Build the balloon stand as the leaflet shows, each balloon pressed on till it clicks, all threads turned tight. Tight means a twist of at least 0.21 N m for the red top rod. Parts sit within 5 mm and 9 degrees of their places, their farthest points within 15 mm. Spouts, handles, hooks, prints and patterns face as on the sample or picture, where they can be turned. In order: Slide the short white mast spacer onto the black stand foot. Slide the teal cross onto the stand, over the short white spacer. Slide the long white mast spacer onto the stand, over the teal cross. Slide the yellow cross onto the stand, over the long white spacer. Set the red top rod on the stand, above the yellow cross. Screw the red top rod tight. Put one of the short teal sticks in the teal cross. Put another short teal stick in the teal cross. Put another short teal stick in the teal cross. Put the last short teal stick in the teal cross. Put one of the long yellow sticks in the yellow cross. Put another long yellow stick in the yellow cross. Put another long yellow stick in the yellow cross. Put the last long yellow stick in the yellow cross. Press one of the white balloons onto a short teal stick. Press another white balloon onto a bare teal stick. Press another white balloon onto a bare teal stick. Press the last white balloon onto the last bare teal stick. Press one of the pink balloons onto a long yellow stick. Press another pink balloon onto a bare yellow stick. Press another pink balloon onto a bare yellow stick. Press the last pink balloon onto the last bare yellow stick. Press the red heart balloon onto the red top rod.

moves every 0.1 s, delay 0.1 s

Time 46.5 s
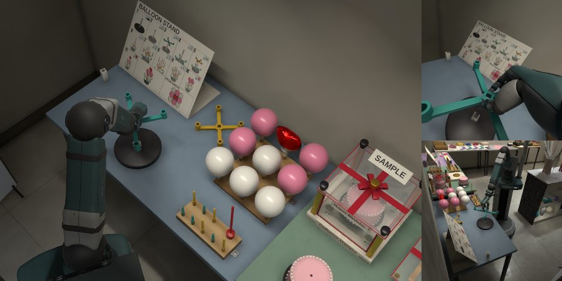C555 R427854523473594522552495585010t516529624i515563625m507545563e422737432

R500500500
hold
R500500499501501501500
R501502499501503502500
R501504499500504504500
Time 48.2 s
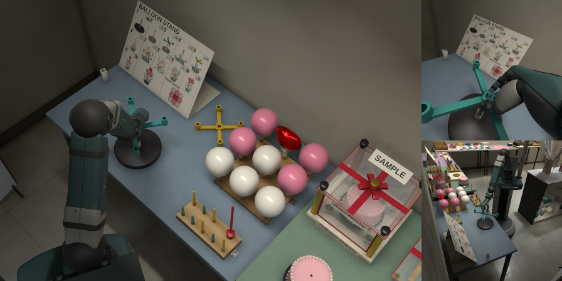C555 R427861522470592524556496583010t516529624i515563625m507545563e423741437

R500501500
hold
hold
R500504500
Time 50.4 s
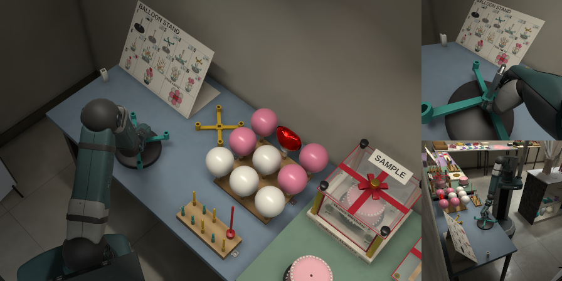C555 R427882522470592524556497583015t515526624i515567626m507545563e425755449

R500478500t500490500i500509500m500499506
R500470500t500494500m499500506
R500464500t500499500m499500506
R500462500m500499505
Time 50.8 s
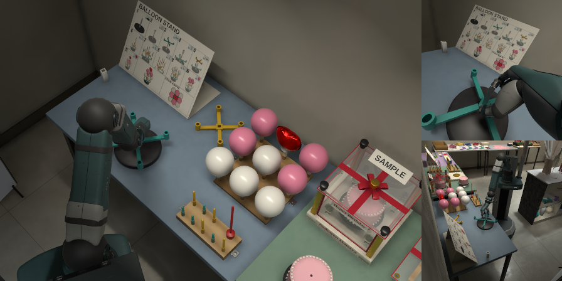C555 R427870522470592524556496583028t515517624i515576626m506544570e424746442

R500463500m500499504
R500467500m500500502
R499476500
R499485500
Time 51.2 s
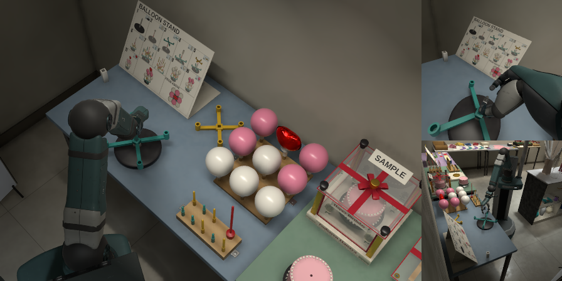C555 R427856522470592524556496583028t515517624i515576626m506543574e423738433

R500493501
R500497500
hold
hold
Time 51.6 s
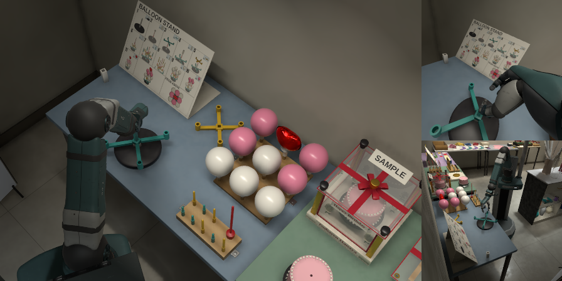C555 R427854522470592524556496583028t515517624i515576626m506544574e422737432

R500496501
R500490501
R500481500
R500475499
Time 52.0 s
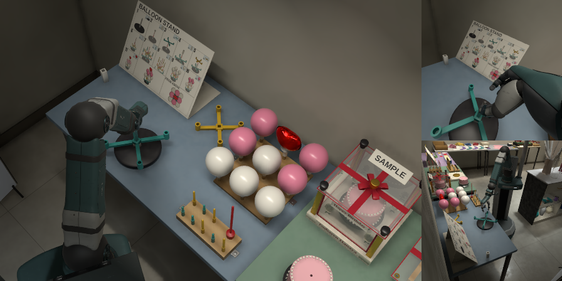C555 R427850523470592524556496583028t515517624i515576626m506544574e422735429

R500478500
R500485500
hold
R500498500
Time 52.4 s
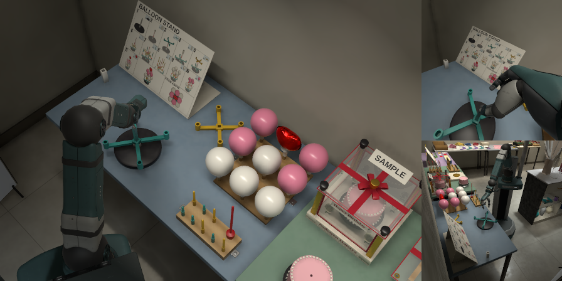C555 R427843522470592524556496583028t515517624i515576626m506544574e421732425

hold
hold
B501500500
B508500502
B521500504
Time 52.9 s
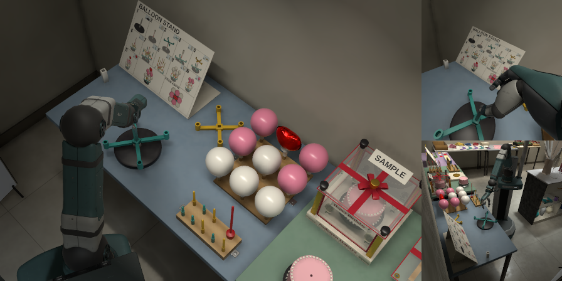C555 R427843523470592524556496583028t515517624i515576626m506544574e421732426

B536500508
B548500511
B556501513
B559501514
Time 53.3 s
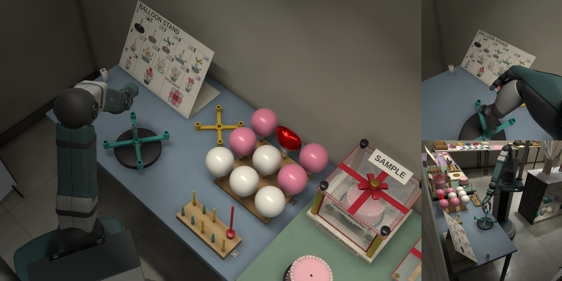C555 R413843544469592523553496585028t515517624i515576626m506544574e412732444

B557501512
B551501510
B541500508
B527500505
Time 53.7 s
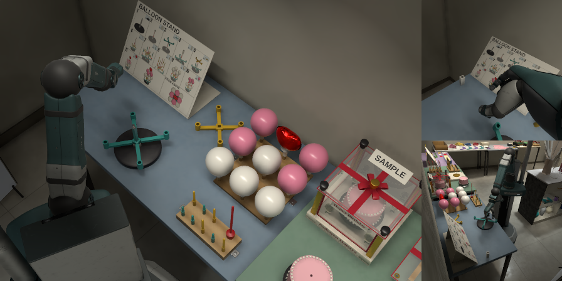C555 R401843562469592522551497586028t515517624i515576626m506544574e402732464

B512500503
hold
hold
hold
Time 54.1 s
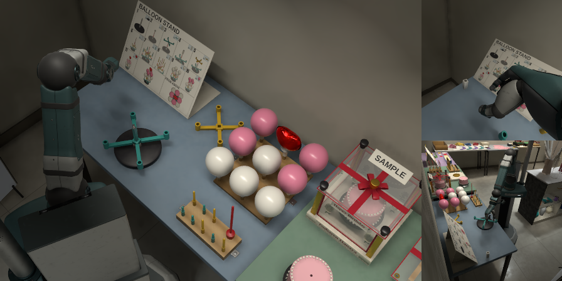C555 R400843564468592522550496586028t515517624i515576626m506544574e401732467

hold
hold
hold
R498503505500497497500t500503500i500495499
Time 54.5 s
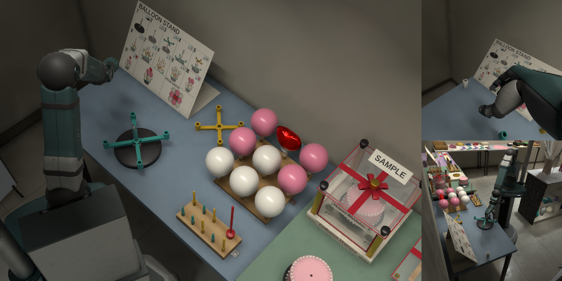C555 R400843564468592522550496586028t515517624i515576626m506544574e401732467

R496506512499493494500t501514498i502485497m500500498
R493509518499489492500t500506499i501493499m500500499
R492510521499487490500t501516497i502485497m500500498
R491512523499486489500t499495501i499507501m500500502
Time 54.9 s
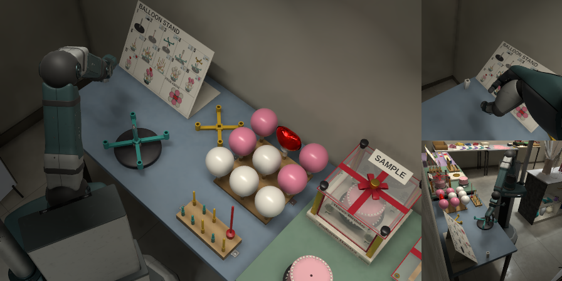C555 R397846571477596517536493593011t516528623i517564624m506543573e400736473

R491512523499486488500m500500502
R491512523500485488500
R491512523500485488500
R490513523500486489500
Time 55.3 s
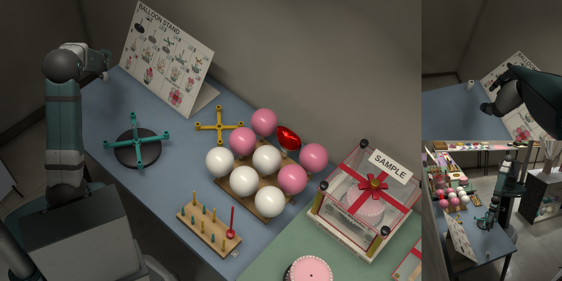C555 R394852581491599512513489599021t515522624i515573625m506543574e398743481

R491512523500486489500
R491512523500486488500
R490512523500485488500
R490513523500486489500
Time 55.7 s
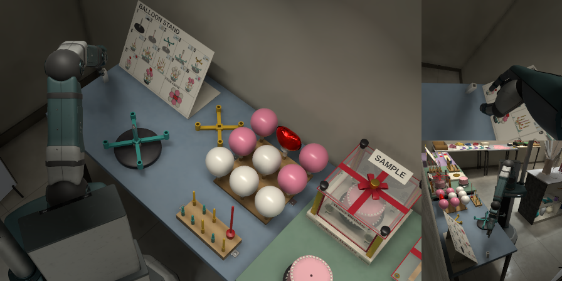C555 R391857591506599511490490599022t515521624i515573625m506543574e396752489

R491513522500486489500
R491513522500485488500
R490513523501485488500
R490515523501486489500
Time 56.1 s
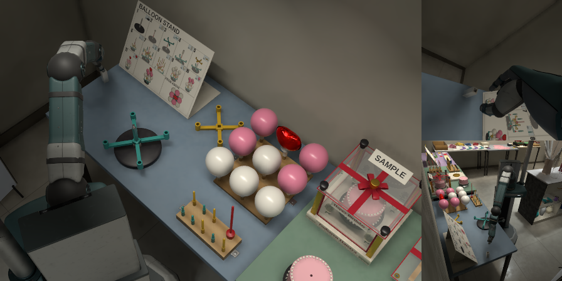C555 R388863601520597513467494594022t515521624i515573625m506543574e394762496

R491518521501487489500
R493522518500488490500
R494525515501490492500
R496523509501494496500
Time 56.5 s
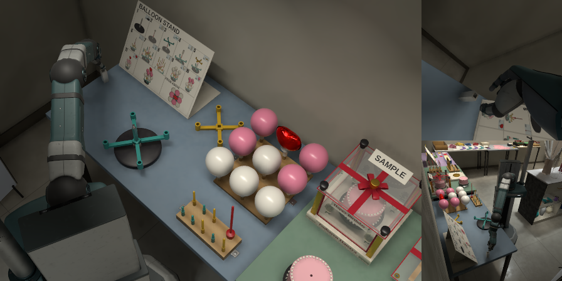C555 R385872609531593518450500587022t515521624i515573625m506543574e392775502

R498517503
R499508500
R500503499500500500500
R500500500
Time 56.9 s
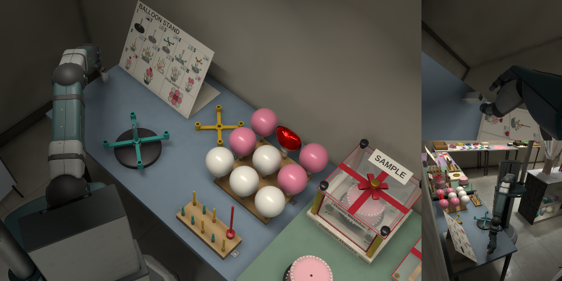C555 R385877610532593519449500586022t515521624i515573625m506543574e391779503

hold
R500500500
R501505500
R501511501
R502518501501500499500
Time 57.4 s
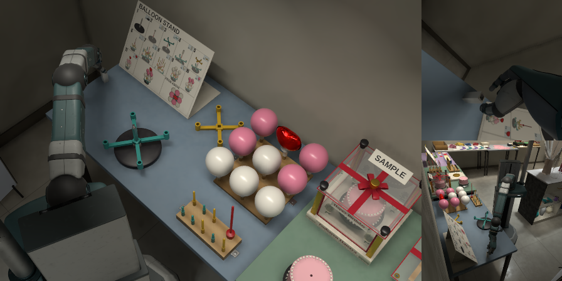C555 R385879610532593519449500586022t515521624i515573625m506543574e391781504

R502522501501499499500
R501520500
R500515500
R499507500
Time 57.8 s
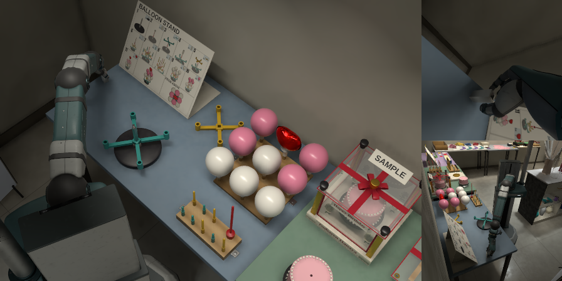C555 R385887611533592520448500586022t515521624i515573625m506543574e391786505

hold
R500500500
hold
Rt501506500i500497500
hold
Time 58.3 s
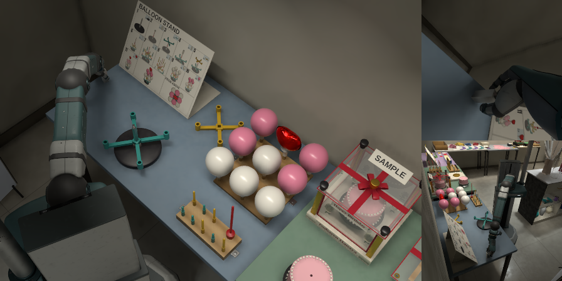C555 R385888610533592520448500586021t515522624i515572625m506543574e391787505

Rt500505500
Rt500504500i500497500
Rt500503500i500497500
Rt500503500
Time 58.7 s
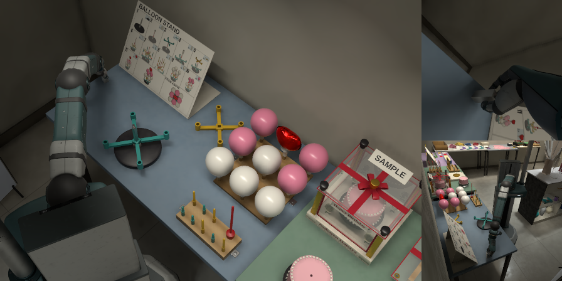C555 R385888610533592520448500586013t515528624i516569625m506543574e391787505

Rt500504500i500497500
hold
Rt500503500i500497500
Rt500499500i500499500
Rt500501500m500500499
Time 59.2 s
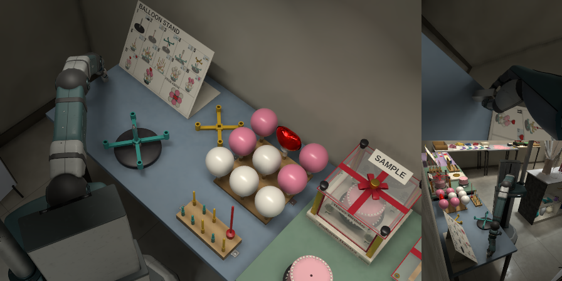C555 R385888610533592520448500586009t515531624i516567625m506543574e391787505

Rt500502499m500500498
Ri500498499m500500497
Ri500498500
Rm500500498
hold
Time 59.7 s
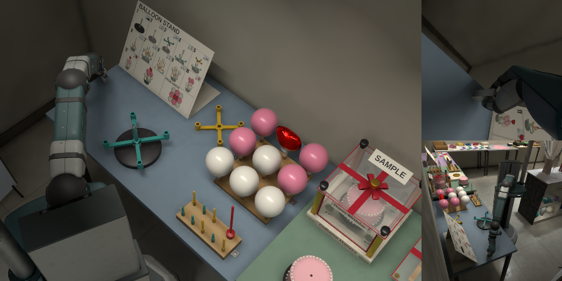C555 R385888610533592520448500586008t516532624i516566625m506544571e391787505

hold
R501500501498506504500
R501500502495511509500
R501500502495513510500
